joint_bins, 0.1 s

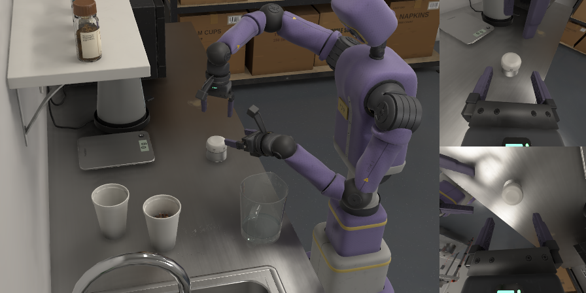R joints 118 41 -121 88 -71 77 162, 404 -184 166, 0 0 -100, 84 -54 0, 68. L joints 16 5 -34 111 -139 52 -25, 359 -105 117, 46 -83 -31, -88 -48 0, 68. Torso joints 443. Camera 780 1333 1106, -20 -80 -56, -97 23 2

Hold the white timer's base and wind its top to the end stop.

done
